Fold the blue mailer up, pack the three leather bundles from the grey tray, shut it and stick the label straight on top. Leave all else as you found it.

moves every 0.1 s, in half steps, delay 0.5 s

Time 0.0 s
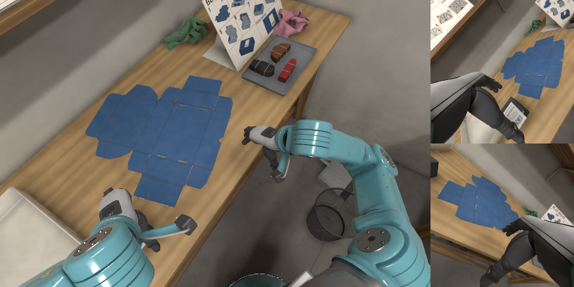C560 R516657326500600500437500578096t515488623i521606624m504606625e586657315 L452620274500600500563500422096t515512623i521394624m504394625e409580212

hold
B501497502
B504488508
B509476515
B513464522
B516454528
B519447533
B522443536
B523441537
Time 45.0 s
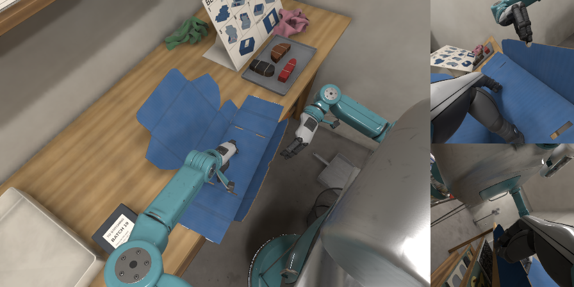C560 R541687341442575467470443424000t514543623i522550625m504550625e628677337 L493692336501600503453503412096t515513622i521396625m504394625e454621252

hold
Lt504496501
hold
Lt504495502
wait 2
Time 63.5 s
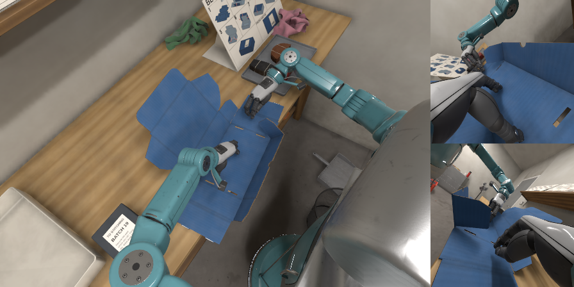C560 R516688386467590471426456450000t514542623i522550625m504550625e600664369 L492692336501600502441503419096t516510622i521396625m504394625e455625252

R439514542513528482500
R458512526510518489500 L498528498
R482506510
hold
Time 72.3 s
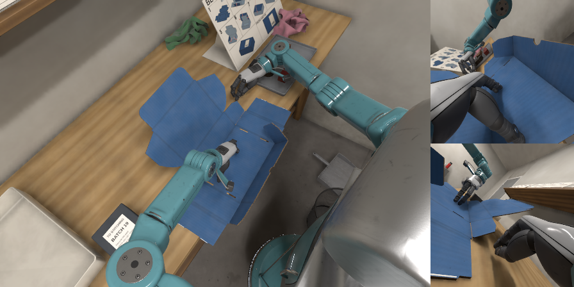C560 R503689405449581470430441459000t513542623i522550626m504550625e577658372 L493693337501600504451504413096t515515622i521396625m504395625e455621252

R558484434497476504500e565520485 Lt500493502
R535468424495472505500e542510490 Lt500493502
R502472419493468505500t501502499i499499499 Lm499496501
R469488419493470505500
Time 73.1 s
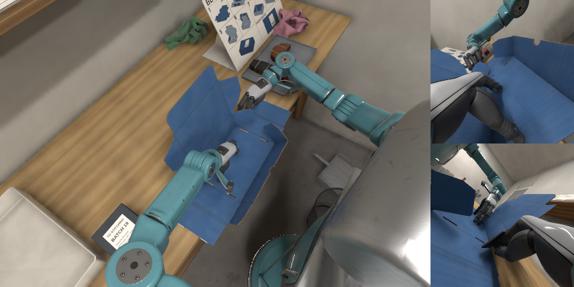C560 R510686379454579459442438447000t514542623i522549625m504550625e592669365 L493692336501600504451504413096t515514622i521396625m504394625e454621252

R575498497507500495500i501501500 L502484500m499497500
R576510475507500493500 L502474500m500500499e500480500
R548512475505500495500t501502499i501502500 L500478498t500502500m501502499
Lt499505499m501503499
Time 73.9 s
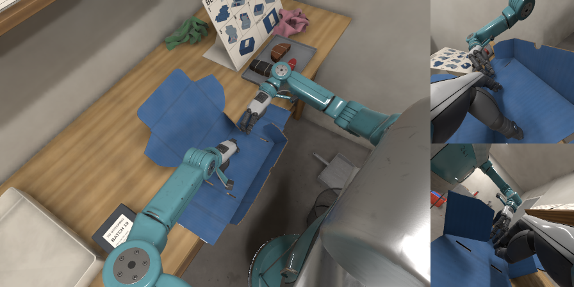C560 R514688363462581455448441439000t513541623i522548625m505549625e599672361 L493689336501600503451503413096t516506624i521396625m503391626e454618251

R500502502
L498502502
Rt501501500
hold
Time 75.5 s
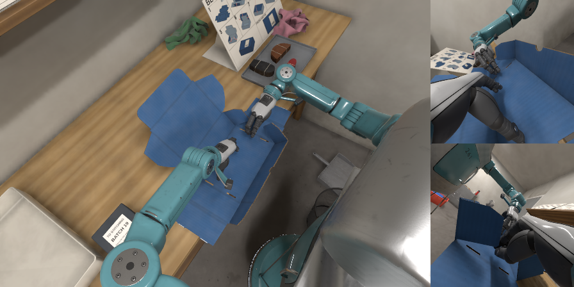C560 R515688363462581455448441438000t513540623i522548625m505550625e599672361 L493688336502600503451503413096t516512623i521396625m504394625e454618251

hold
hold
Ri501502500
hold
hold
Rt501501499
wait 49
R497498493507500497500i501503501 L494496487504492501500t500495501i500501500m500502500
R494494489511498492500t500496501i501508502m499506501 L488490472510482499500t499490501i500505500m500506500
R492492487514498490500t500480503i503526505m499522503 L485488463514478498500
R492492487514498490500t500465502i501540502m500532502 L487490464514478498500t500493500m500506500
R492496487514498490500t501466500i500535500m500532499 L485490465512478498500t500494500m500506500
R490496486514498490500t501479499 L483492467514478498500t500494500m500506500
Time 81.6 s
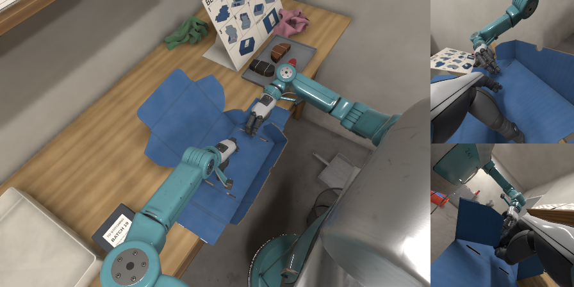C560 R515688363462581455448441438000t513540622i522548625m505549625e599672361 L493688336501600503451503413096t516512623i521396625m504394625e453617250

R490496486514498488500i498510497m500512499 L481492467514478498500t500493500i501493498m500505500
R490496486514500488500i499505498m500505500 L481494467514478498500t500494500i501491497m500505500
R490498486514498490500 L480494469514478498500t500494500m500505500
R490498486512498490500i499501499 L478496469514478498500t500495500i500494498m500505500
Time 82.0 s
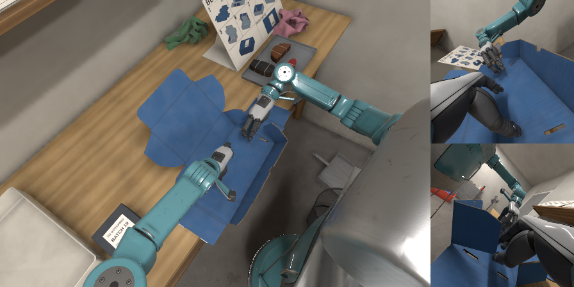C560 R514687360469588463445452432044t514516625i524576630m504574627e599670363 L490686329501599513466513407084t515501624i521405627m504401625e448616239

R490498486512498490500t501501500i499500499 L476496468514480500500t500495500m500505500
R490498484514498490500 L476498470514478500500t500495500m500505500
R490500484514498490500 L474500470514478498500t500496500i500496499m500505500
R490500484514498490500 L474500470514478498500t500497500m500505500e505532448
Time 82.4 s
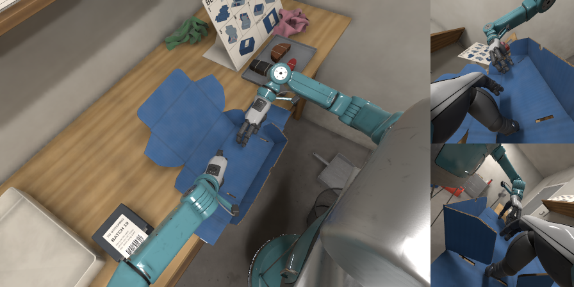C560 R512686358477593472442464427074t514502624i522591626m504590626e597668365 L486684322500597523481523404074t515494624i521401626m504407625e445626226

R488500484512498490500 L472502470514478498500t500497500m500505500
R488498486514498490500 L472502470514480500500t500497500m500505500
R488498486514498490500 L470504469514480500500m500505500
R490500484514498490500 L470504469514478498500t500498500m500505500
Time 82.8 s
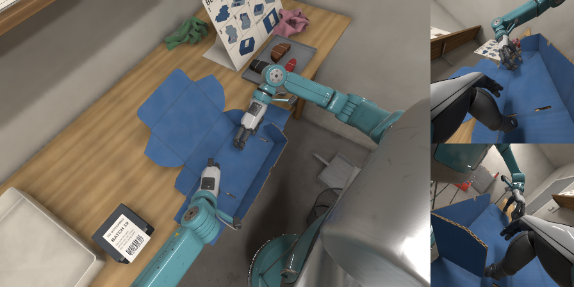C560 R510686355485597481441476423074t515502624i521591625m504590626e593667367 L481683316496594533497533406066t515488624i521400626m504414625e445636214

R488500484512498490500 L470506469514478498500t500498500m500505500
R488500486512498490500 L470508471512480500500t500498500m500505500
R493508491 L475510480508488499500t500498500m500505500
R498518498504500499500 L479512489t500498500m500505500
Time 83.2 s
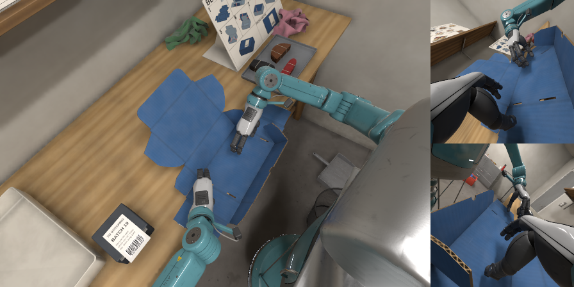C560 R508686352492599491440488421073t515503624i521591625m504590626e588665368 L475683310491590542511543410062t515484624i521396625m504420625e447642203

R500522500 L482512495500498500500t500498500m500505500
R500522500500500500500 L482510495t500498500m500505500
R500522500 L483510493t500498500m500505500
R500522500 L485512494t500498500m500505500
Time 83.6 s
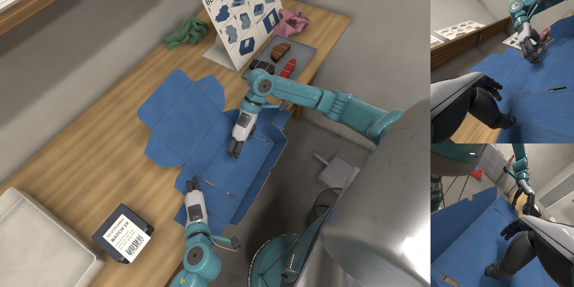C560 R506686350500600499441499419073t515503624i521591625m504590626e583665369 L468684304485586549525551417056t515482624i521396625m505426625e451647193

R500522500 L485512494t500498500m500505500
R502528500 L484512496t500498500m500505500
L488508498t500498500m500505500
R504528503m500502501 Lt500498500m500505500
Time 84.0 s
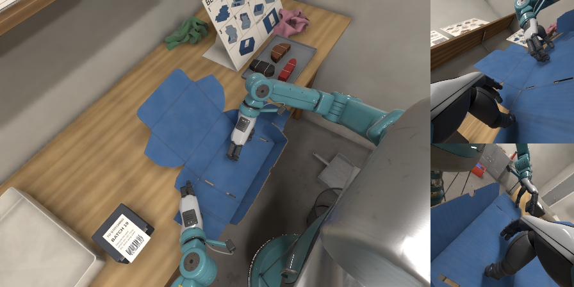C560 R506691350500600500441500419073t515503624i521591625m504590626e584666368 L464687303485586549526551418051t515480624i521396625m505432625e452647191

Rt500502501m500503501 Lm499505500
Lt499499500m499505500
Lt499499500m500505500
Rm500503501 Lt499499500m500505500
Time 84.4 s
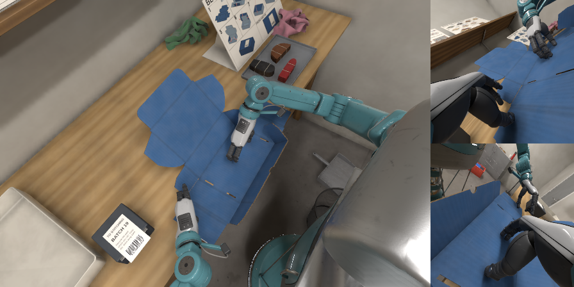C560 R505692349499600500441499419074t515502624i521591625m504589625e584666367 L462689301485586549526551418045t516477624i521396625m505438625e452647189

Rt500502500m500504501 Lt499499500m500505500
Lt500498500m500503500
Ri500499501m500504502
hold
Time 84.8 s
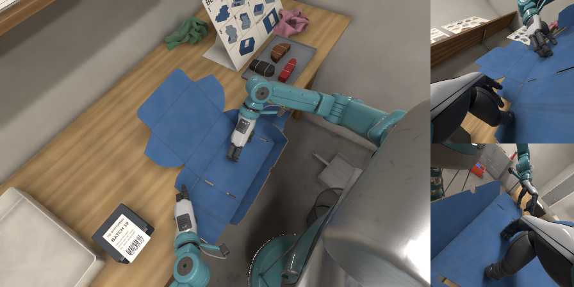C560 R505692349499600500441500419073t515502624i521591625m504589625e584666367 L461689301485586549526551418040t516475624i521396625m504444625e452647189

Rt499502501m499504502 Lt500498500
hold
Rm499505502 Lt500498500
Ri500501500m500503501 Lt500498500
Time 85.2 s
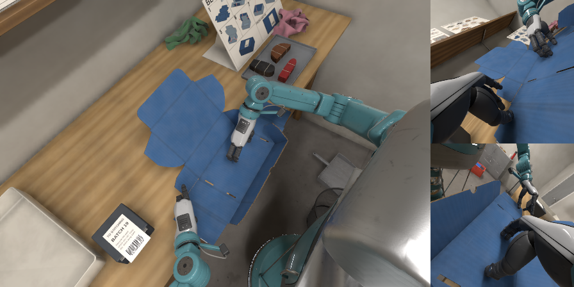C560 R505692349499600500441500419073t515502624i521591625m504590625e584666367 L461689301485586549526551418036t515473624i521396625m504449625e452647189

Rt500505500i500499500m500500501
Rt500510500i500496500m500498500 Lt500498500
Rt500516500i500492500m500495500
Rt500515500m500496500 Lt500498500
Rt500513500i500494500m500497500
Rt500510500i500495500m500498500
Rt500508500i500497500m500499500 Lt499499500
Rt500507500
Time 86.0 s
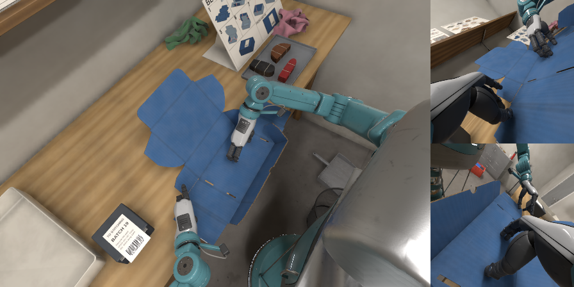C560 R505692349499600500441500419072t515503624i521591625m504589625e584666368 L461689301485586549526551418030t516468624i521396625m504449625e452647189

Rt500505501i500498501m500500501
Rt500504501 Lt500499501
Rt500503500i500498500 Lt500499500i500503501m500502499
Rt500502500i500499500 Lt501489497i500510503m500505498
Rt500503500 Lt500497500i500504500m500499500
Lm500498501
Rt500503500 Lt500502501i500499498
Rt500502500m500501500 Lt500499500i500503499
Lt500497500i500505500
Li500506500
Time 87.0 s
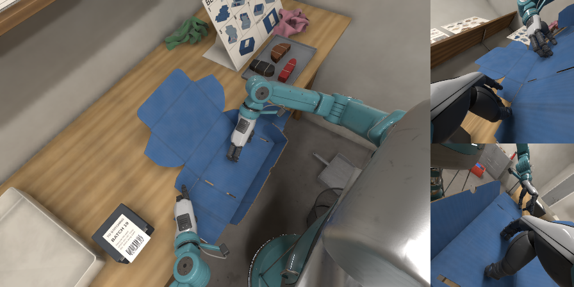C560 R505692349499600500441499419073t515502624i521590625m504589625e584666367 L461689301485586549526551418020t515462623i521402627m504452624e452647189

Rm500501501 Li500506500
Rt500501501 Lt500498500i500506500
Lt500497500i500506500
Li500506500
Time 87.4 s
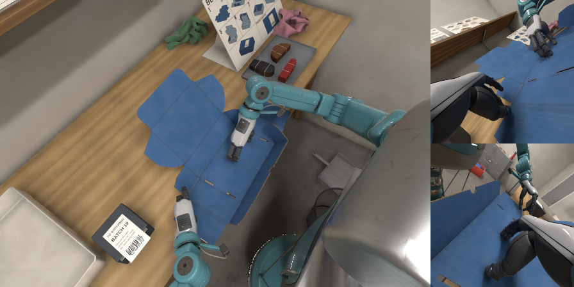C560 R505692349499600500441499419073t515503624i521591625m504589625e584666367 L461689301485586549526551418018t515461624i521407625m504450625e452647189

Lt500497500i500506500
Li500506500
Li500505500
Li500505500
Li500505500
Li500505500
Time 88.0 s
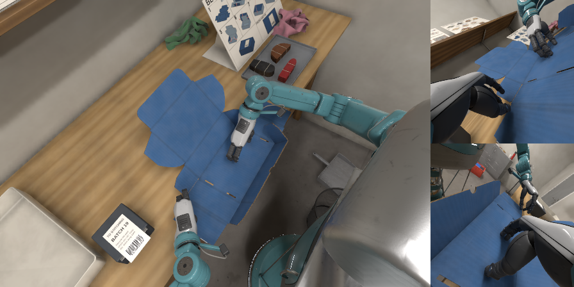C560 R505692349499600500441499419072t515502624i521590625m504589625e584666367 L461689301485586549526551418011t515459624i521416625m504449625e452647189

Li500504500
Li500504500
Lt500501500i500504500
Lt500503500i500507500m500496500
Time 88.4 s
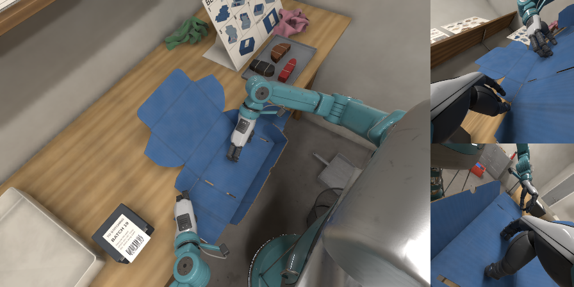C560 R505692349499600500441499419072t515502625i521590625m504589625e584666367 L461689301485586549526551418006t515457624i521423625m504449626e452647189

Li501508501
Li501508501m500497500
Li501508500
Li500508500
Li499508500
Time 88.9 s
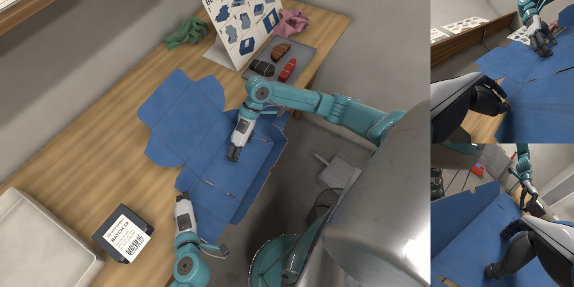C560 R505692349499600500441499419072t515502625i521590625m504589625e584666367 L461689301485586549526551418004t515458624i521430625m504449626e452647189

hold
Li499504499
hold
hold
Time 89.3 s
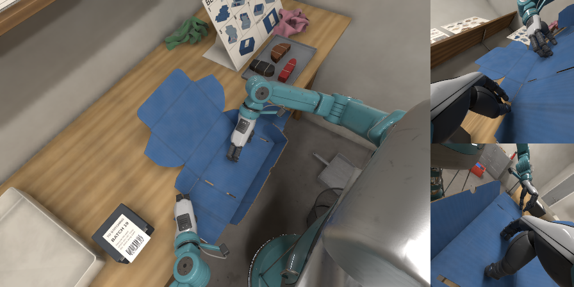C560 R505692349499600500441499419072t515502625i521590625m504589625e584666367 L461689301485586549526551418003t515460624i522440626m504446626e452647189

hold
hold
L497502506
hold
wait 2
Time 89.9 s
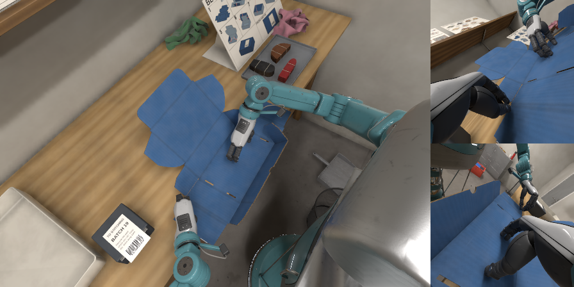C560 R505692349499600500441499419072t515502625i521590625m504589625e584666367 L461689301485586549526551418000t515460624i521446625m504446626e452647189

L471502518e492490515
L444502536500498500500e486484528
L431500545
L433500545498498500500
L431502543498496500500
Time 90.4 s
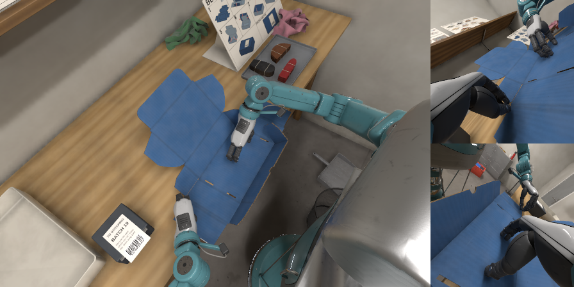C560 R505692349499600500441499419072t515502625i521590625m504589625e584666367 L461689302485586549526551418000t515460624i521446625m504446626e452647190

L439502546
L474506557
L516512559
L552510518502506500500e504516513
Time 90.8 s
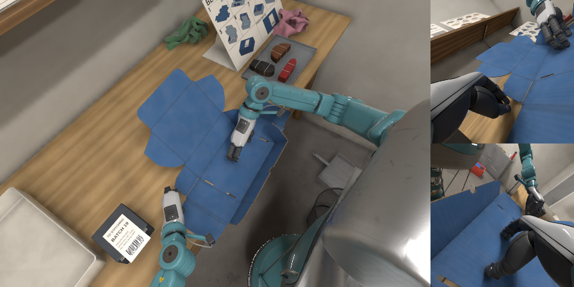C560 R505692349499600500441500419072t515502625i521590625m504589625e584666367 L449689309484586548527551418000t515460624i521446625m504446626e449644196

L568504465504514501500
L574500448506524501500
L572498462506530501500i501500500
L567490481506534501500
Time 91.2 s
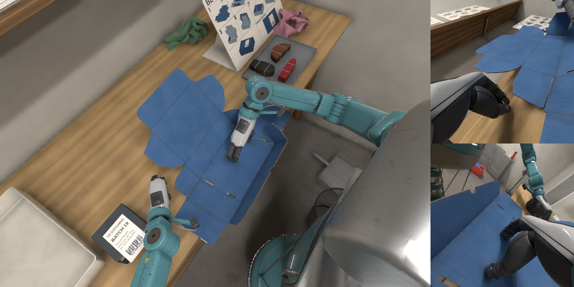C560 R505692349499600500441499419072t515502625i521590625m504589625e584666367 L443690320484586548528551418000t515460624i521446625m504446626e448645207

L557478498508536501500i501501500
L547474513508538501500
L542478520508538499500
L537488526507536497500
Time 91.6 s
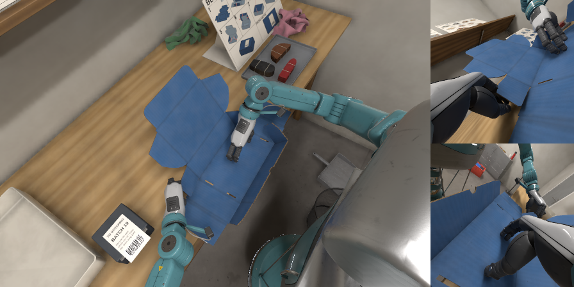C560 R505692349499600500441499419072t515502625i521590626m504589625e584666367 L458690312491584553515554417000t515460624i521445626m504446626e450646198

L532494531507536497500i499498500
L525498540506536499500i499497500
L521504552506534499500i499496500
L516518571505526497500i500499500
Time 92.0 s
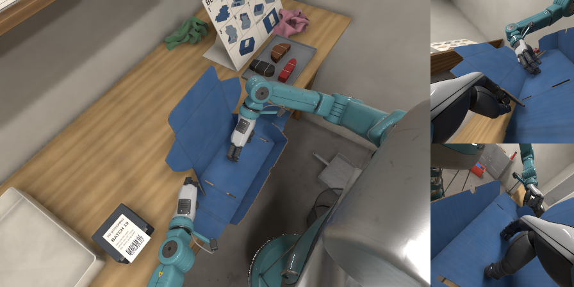C560 R505692349499600500441499419072t515502625i521590626m504589625e584666367 L469685314505581559493559420000t515460624i522447625m504446626e448643199

L511528576502516498500i500501500m500498500
L513516524m501497500
L520498460500502500500m501496501
L531500424m500496501
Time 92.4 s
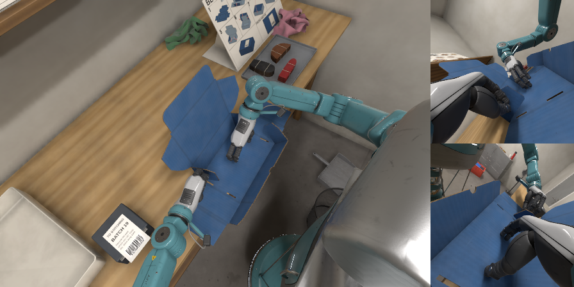C560 R505692349499600500441499419072t515502625i521590626m504589625e584666367 L476684322521578559473563427000t515460624i521445625m504447625e446640209

Rt500502500 L540514421m499498502
L518516416m499501500
L487510407m500503499
L480506402m500503499
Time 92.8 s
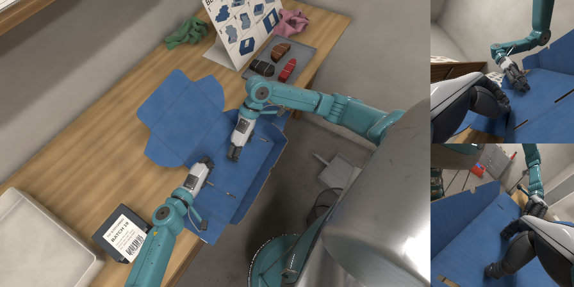C560 R505692349499600500441500419072t516503625i521590625m505589625e584666367 L480686326526577558469564430001t515460624i521445625m505444625e447642216

Rt500501500 L492506402
L509508406502500502500
L520508418503500505500
L527508437510502514500
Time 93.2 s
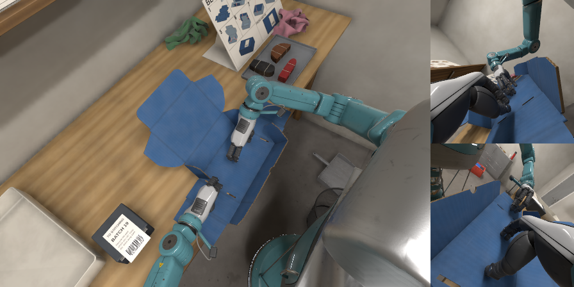C560 R505692349499600500441499419073t515503624i521591625m504589625e584666367 L483688307526577559469564430001t515460624i521445625m504444626e449644198

L531506454515502524500
L533508464518500529500
L533506470520500531500
L533506479520500531500
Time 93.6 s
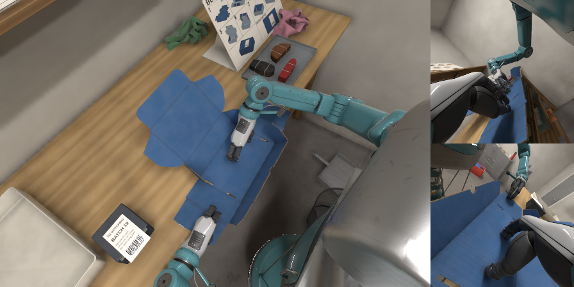C560 R505692349499600500441499419073t515502624i521590625m504589625e584666367 L485689287524576560468565431000t515460624i521445625m504445625e455641178

L532506486518500529500
L531506496518500529500
L533506509518500529500
L543504537512500518500
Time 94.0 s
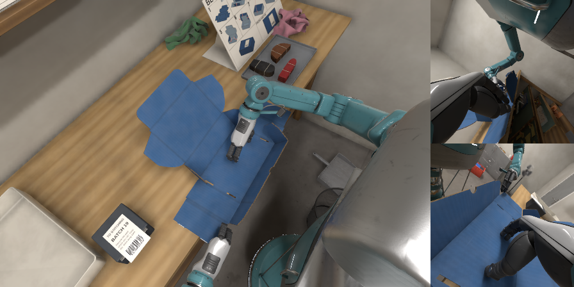C560 R505692349499600500441499419073t515502624i521590625m504589625e584666367 L491690279510571569454565439000t515460624i521445625m504445625e463645167

L546502559
L511498564497500495500
L470500556492500489500
L448498549487502480500
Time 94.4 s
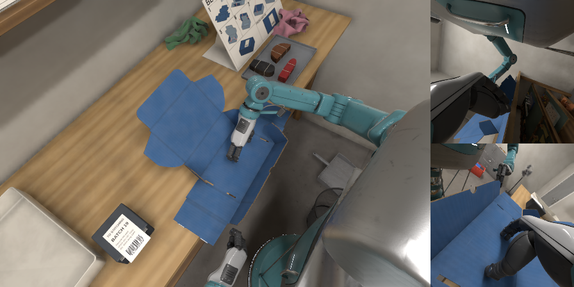C560 R505692349499600500441499419073t515502624i521590625m504589625e584666367 L498691278495562578441561448000t515460624i521445625m504445625e472652163

L447494543484500473500
L458488542480500471500m500501500
L472482542480500469500
L484480544480500469500
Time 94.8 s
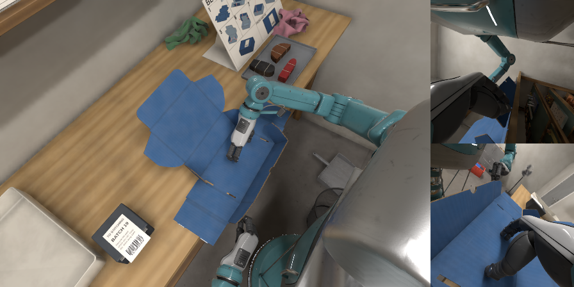C560 R505692349499600500441499419073t515502624i521590625m504589625e584666367 L501691290495562578441561447000t515460624i521445625m504445625e467659174

L493484548480500471500m500498500
L508488558482500473500m500496500
L527494567483500475500m500495501
L551508564490500484500m500495501
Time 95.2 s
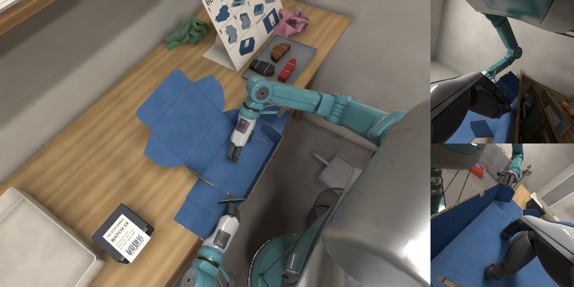C560 R505692349499600500441499419073t515502624i521590625m504589625e584666367 L493688298509571570454565440000t515460624i521445625m504447625e456651185

L560518549i501499501m500500501
L513506510i502498501m500502500
L453490473i502498502m500503500
L420492452505500509500i501498501
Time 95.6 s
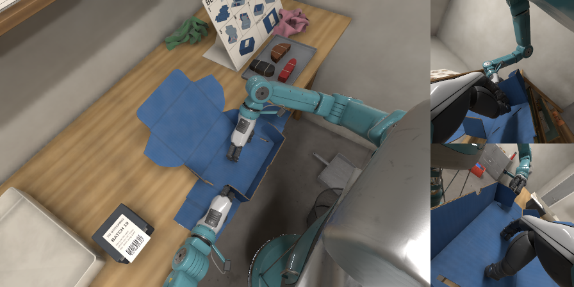C560 R505692349499600500441499419073t515502624i521590625m504589625e584666367 L495686309525576560467565431000t515460624i521447625m504444625e449647200

L420502450508500515500i499500500
L438506457511500524500i499501499
L459504460514500530500i499501499
L483500453516502533500
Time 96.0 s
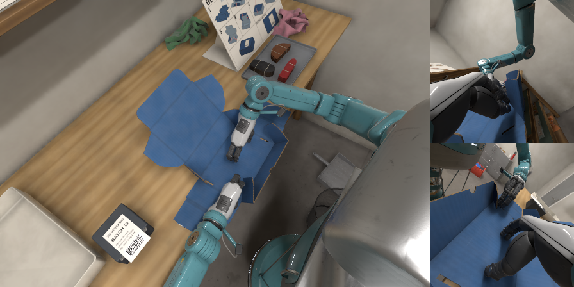C560 R505692349499600500441499419073t515502624i521591625m505589625e584666367 L498686312526577559468564430001t515460624i522445626m504444626e450649203

L502496446517502533500
L516494446517502533500
L526496447516500533500
L533502450516500533500
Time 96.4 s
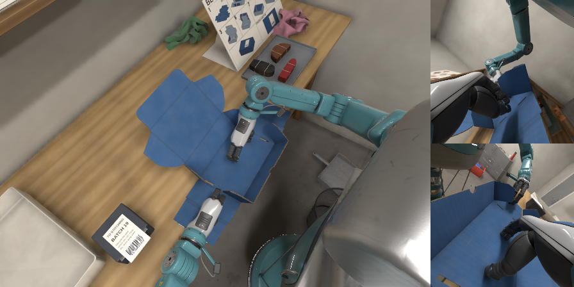C560 R505692349499600500441499419073t515502624i521590625m505589625e584666367 L484687302514575565458564436000t515460624i521445626m504445626e450642191

L539506455517502533500
L540512461517502533500
L539518467518500531500
L531532478516500531500
